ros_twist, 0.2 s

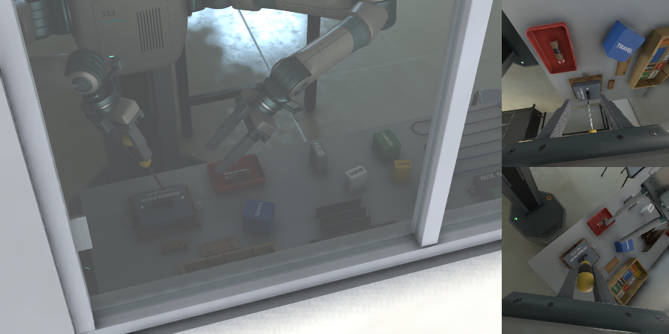R 558 -69 212, -1 32 -95, 75 63 21, 29. L 554 106 145, 0 -67 -74, 100 0 0, 70. Base. Camera 1875 -185 1446, -68 19 -70, 28 96 -1

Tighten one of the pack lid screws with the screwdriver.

right_twist: {linear: {x: 0.003, y: -0.020, z: 0.008}, angular: {x: -0.59, y: 0.21, z: -1.02}}
right_gripper: {position: 0.000}
left_twist: {linear: {x: 0.003, y: 0.028, z: -0.020}, angular: {x: 0.00, y: 0.00, z: 0.00}}
left_gripper: {position: 0.070}
cmd_vel: {linear: {x: 0.000, y: 0.000}, angular: {z: 0.00}}
